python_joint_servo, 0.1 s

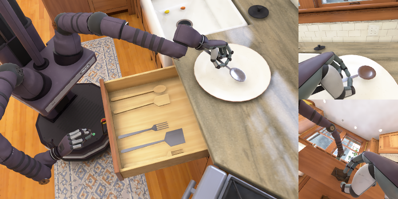R joints 42 52 -2 107 81 98 -167, 467 -201 36, 51 81 -30, 22 22 95, 26, tips 15 21 139, 24 62 141, 6 62 140, -9 32 70, -22 32 63. L joints -23 64 -54 51 -9 29 89, 898 322 233, 57 -13 -81, -38 -92 -12, 0, tips 17 -30 122, 17 -49 123, 7 -38 66, -9 -37 57, -23 -35 52. Torso joints 406. Camera 1044 -447 1115, -33 43 -84, 85 52 -7
right.servo_j([0.739, 0.909, -0.031, 1.869, 1.413, 1.706, -2.918])
right.gripper.move(0.026)
right.move_thumb(0.015, 0.021, 0.139)
right.move_index(0.024, 0.062, 0.141)
right.move_middle(0.006, 0.062, 0.140)
right.move_ring(-0.009, 0.032, 0.070)
right.move_little(-0.022, 0.032, 0.063)
left.servo_j([-0.404, 1.121, -0.944, 0.886, -0.150, 0.508, 1.556])
left.gripper.move(0.000)
left.move_thumb(0.017, -0.030, 0.122)
left.move_index(0.017, -0.049, 0.123)
left.move_middle(0.007, -0.038, 0.066)
left.move_ring(-0.009, -0.037, 0.057)
left.move_little(-0.023, -0.035, 0.052)
torso.move(0.406)

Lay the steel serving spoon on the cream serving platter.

right.servo_j([0.739, 0.909, -0.030, 1.868, 1.413, 1.706, -2.916])
right.gripper.move(0.027)
left.servo_j([-0.273, 1.124, -0.799, 0.760, -0.163, 0.461, 1.408])
left.move_thumb(0.017, -0.040, 0.118)
left.move_index(0.019, -0.039, 0.117)
